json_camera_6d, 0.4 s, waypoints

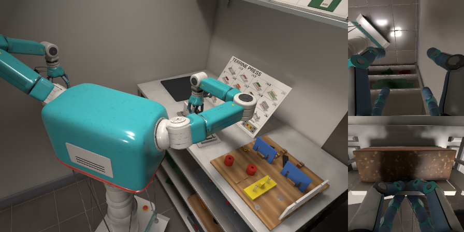R 118 -12 1189, -5 81 58, -39 52 -76, 10, tips 0 -11 123, 12 0 122, 0 12 123, -12 0 123. L -641 -165 1177, -7 78 62, -95 -23 19, 89, tips 0 51 123, 51 0 123, 0 -51 123, -51 0 123. Base. Camera 831, 6 -78 -62
{"right": {"position": [0.118, -0.012, 1.189], "rotation": [0.918, 0.267, -0.295, -0.395, 0.520, -0.758], "gripper": 0.010, "thumb": [0.000, -0.011, 0.123], "index": [0.012, 0.000, 0.122], "middle": [0.000, 0.012, 0.123], "ring": [-0.012, 0.000, 0.123]}, "left": {"position": [-0.641, -0.165, 1.177], "rotation": [-0.297, 0.578, -0.760, -0.953, -0.235, 0.193], "gripper": 0.089, "thumb": [0.000, 0.051, 0.123], "index": [0.051, 0.000, 0.123], "middle": [0.000, -0.051, 0.123], "ring": [-0.051, 0.000, 0.123]}, "base": [0.000, 0.000, 0.000]}

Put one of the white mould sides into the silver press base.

{"right": {"position": [0.119, -0.002, 1.190], "rotation": [0.916, 0.291, -0.277, -0.397, 0.546, -0.738], "gripper": 0.000, "thumb": [0.000, -0.003, 0.118], "index": [-0.001, 0.000, 0.116], "middle": [0.000, -0.002, 0.115], "ring": [0.000, 0.000, 0.116]}, "left": {"position": [-0.641, -0.165, 1.177], "rotation": [-0.297, 0.577, -0.761, -0.953, -0.235, 0.194], "gripper": 0.090, "thumb": [0.000, 0.052, 0.123], "index": [0.052, 0.000, 0.123], "middle": [0.000, -0.052, 0.123], "ring": [-0.052, 0.000, 0.123]}, "base": [0.000, 0.000, 0.000]}
